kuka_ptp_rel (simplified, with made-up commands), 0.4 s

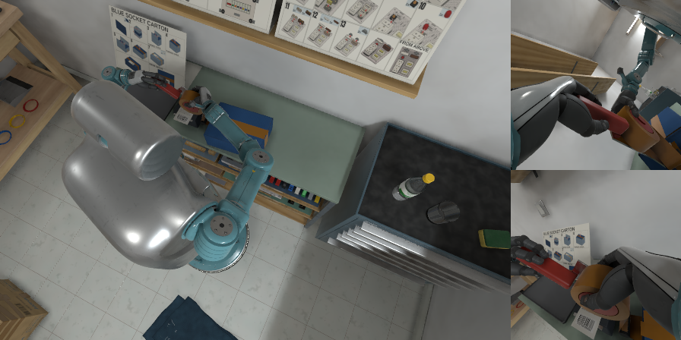R joints 60 -12 -95 66 42 -18 91, 347 317 1063, -40 74 -54, 89 45 -4, 48, tips 14 15 124, 21 77 125, 4 78 126. L joints -14 29 44 83 132 -97 -92, 295 408 1114, 54 -71 -45, -19 42 -89, 29, tips 15 -24 124, 20 -68 126, 3 -68 126. Torso joints 478. Base. Camera 45 -369 2072, 24 24 -94, 69 -73 -1

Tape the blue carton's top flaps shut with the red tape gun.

R: GRIP(33.3)
L: PTP_REL {A1 -0.13, A2 0.41, A3 -0.22, A4 0.31, A5 -0.50, A6 0.31, A7 0.60}
L: GRIP(37.0)
L: SET_index({index_x 0.9, index_y -0.3, index_z 0.0})
L: SET_middle({middle_x 0.5, middle_y -1.3, middle_z -0.2})
